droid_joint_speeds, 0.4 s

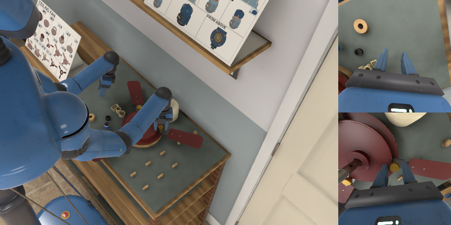R joints -17 31 61 0 -92 145, 590 -55 897, 0 0 -100, 79 -62 0, 38. L joints 7 21 73 -11 -107 -42, 506 312 888, -24 15 -96, 53 85 0, 38. Torso joints 775. Base. Camera -131 -797 2284, 45 44 -78, 75 -66 6

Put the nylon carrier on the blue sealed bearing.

[0.18, -0.11, 0.32, 0.00, -0.21, -0.18, 0.59, 0.00, 0.21, -0.40, 0.25, -0.11, 1.11, 0.60, 0.000, 0.000, 0.000, 0.000]
